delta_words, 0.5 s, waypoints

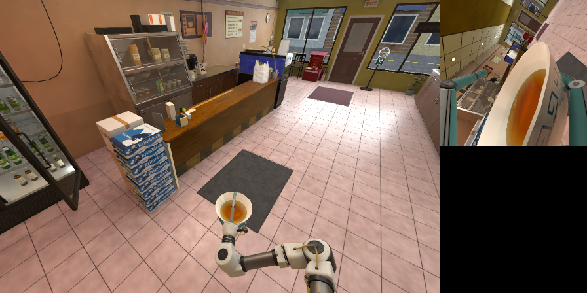R 78 820 576, 19 6 98, -1 100 -5, 139, tips 0 -76 199, 66 38 199, -66 38 199. Base. Head 0 36. Camera 984, 0 59 81, 100 0 0

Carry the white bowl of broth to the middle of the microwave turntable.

R up 1 tipaway 0 close 15t500499500i496496501m506496502 B497474484
